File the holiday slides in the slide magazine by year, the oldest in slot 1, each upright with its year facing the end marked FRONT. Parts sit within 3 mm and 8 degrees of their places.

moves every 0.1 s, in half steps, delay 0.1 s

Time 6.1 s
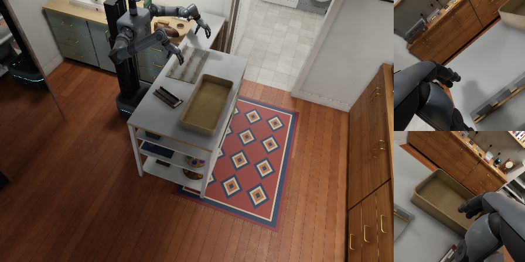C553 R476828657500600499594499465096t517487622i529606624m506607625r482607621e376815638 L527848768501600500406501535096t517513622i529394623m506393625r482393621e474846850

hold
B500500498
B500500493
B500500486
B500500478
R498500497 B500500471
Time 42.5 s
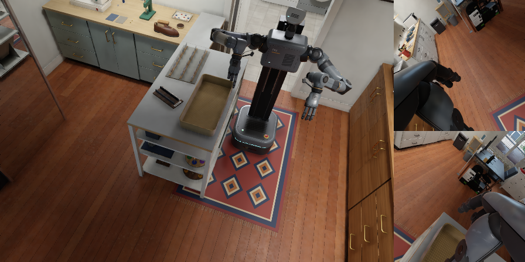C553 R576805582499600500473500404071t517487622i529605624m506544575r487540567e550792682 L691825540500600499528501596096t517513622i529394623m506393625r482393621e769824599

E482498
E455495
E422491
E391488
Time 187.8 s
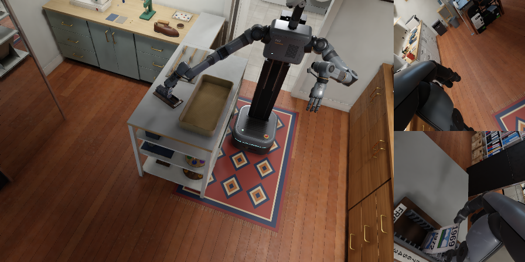C553 R468869620480593531426507434030t517514623i526576625m506544570r487541562e563828679 L691805540500600499528501596096t517513622i529394623m506393625r482393621e769804599

hold
hold
R502514500498500502500
R502528502496502504500
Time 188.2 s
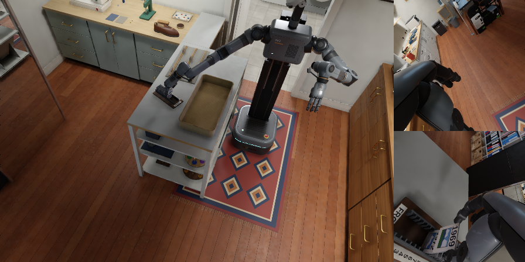C553 R468869620480593531426506433030t517514623i526576625m506544570r487541562e563828679 L691805540500600499528501596096t517513622i529394623m506393625r482393621e769804599

R502534502
R500530502
R500524500
R500520500
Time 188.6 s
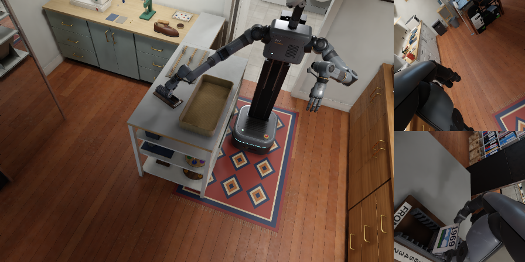C553 R468876620479593530425504434030t517514623i526576625m506544570r487541562e565830680 L691805540500600499528501596096t517513622i529394623m506393625r482393621e769804599

R500512498498500502500
R500506498494500505500
R502506502493500507500
R505508506489500509500
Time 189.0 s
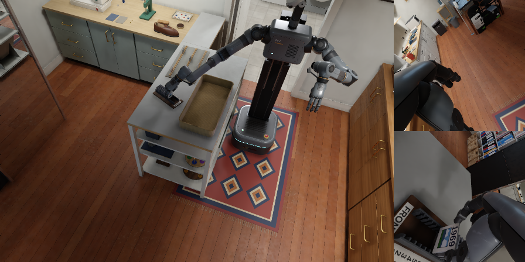C553 R468878620477593527425501434030t517514623i526576625m506544570r487541562e565831680 L691805540500600499528501596096t517513622i529394623m506393625r482393621e769804599

R505512508489500509500
R505516508491498507500
R502520504494498505500
R502522504496500504500
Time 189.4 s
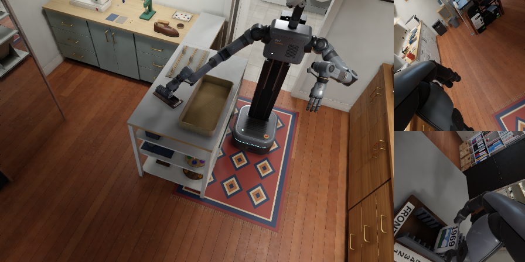C553 R469880621471593521426492434029t517514623i526576625m506544570r487541562e568835685 L691805540500600499528501596096t517513622i529394623m506393625r482393621e769804599

R502518502
R502514500
hold
hold
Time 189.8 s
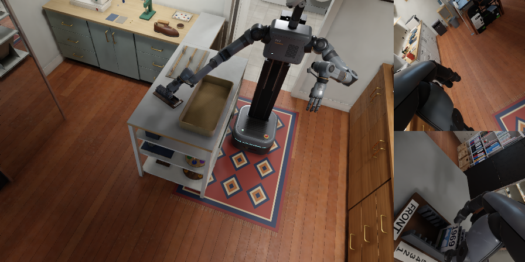C553 R469883621470593520426490434029t517514623i526577625m506544570r487541562e569836686 L691805540500600499528501596096t517513622i529394623m506393625r482393621e769804599

hold
Rt500501500i500498500
Rt500501500i500499500
Rt500499500i500501500
Rt500498500i500502500
Rt500497500i500502500
Rt500497500i500503500
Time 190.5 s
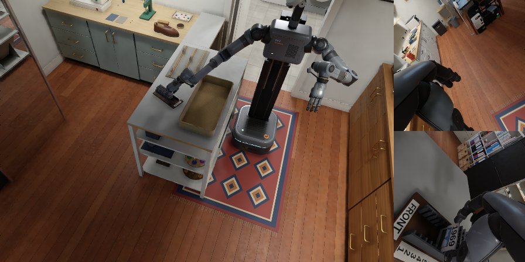C553 R469883621470593520426490434032t517513623i526578625m506544570r487541562e569836686 L691805540500600499528501596096t517513622i529394623m506393625r482393621e769804599

Ri500504500m500500501r500500501
Rt500499500i500503500m500500503r500499503
Rm500500504r500499504
hold
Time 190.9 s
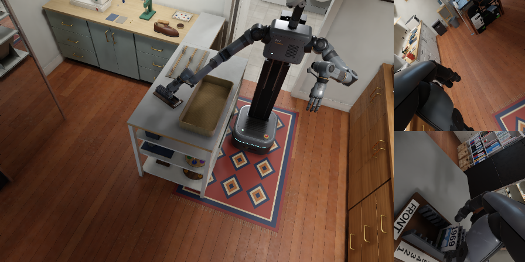C553 R469883621470593520426490434036t516511623i527582625m506543572r487540564e569836686 L691805540500600499528501596096t517513622i529394623m506393625r482393621e769804599

R500494502m500500502r500500502
R500476504i500499499
R503456514
R507438527
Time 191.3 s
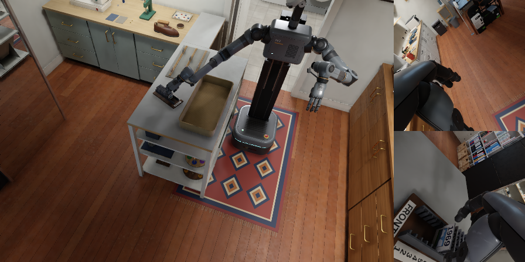C553 R469879622470593520426490434036t516510623i527581625m506543574r487540566e569836687 L691805540500600499528501596096t517513622i529394623m506393625r482393621e769804599

R513428547
R516426563
R522436576500498500500
R525448588502494502500
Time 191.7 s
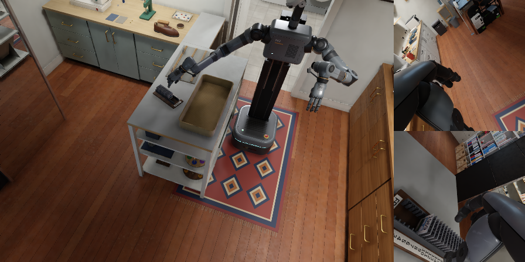C553 R472864633469593519426489434035t516510623i527581624m506543574r487540566e569835698 L691805540500600499528501596096t517513622i529394623m506393625r482393621e769804599

R528466596504490504500
R529480602505486508500
R531492603505484508500
R531500605507486505500
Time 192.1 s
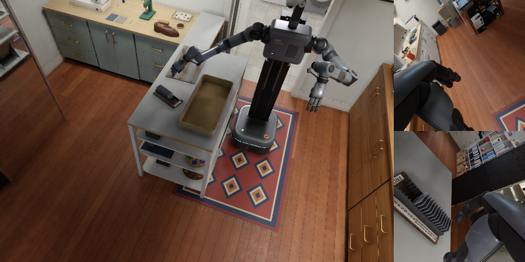C553 R478857653463591519432488427035t516510623i527581624m506543574r487540566e575835718 L691805540500600499528501596096t517513622i529394623m506393625r482393621e769804599

R531504605507488505500
R531504603505488506500
R531504603505488506500
R529502604505488506500
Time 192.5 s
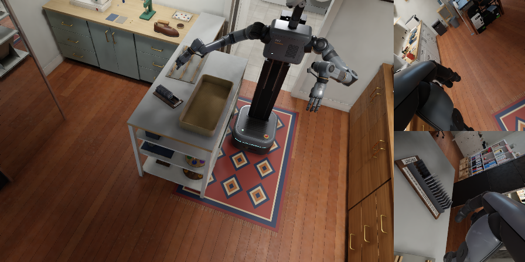C553 R485857676457589518441488420035t516510623i527581624m506543574r487540566e588832736 L691805540500600499528501596096t517513622i529394623m506393625r482393621e769804599

R529502604505488506500
R531502603505488506500
R531502603505488506500e571480541
R531504603505488506500e572506517
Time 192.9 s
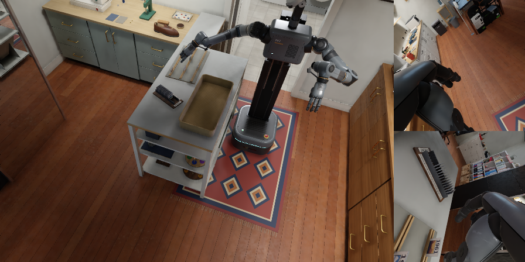C553 R491857698451586518449488415035t516510623i527581624m506543574r487540566e602824751 L691805540500600499528501596096t517513622i529394623m506393625r482393621e769804599

R531506601505486508500e569518503
R531512601505484508500e562520496
R530524599505486508500e551526487
R528540596504490504500e540530480
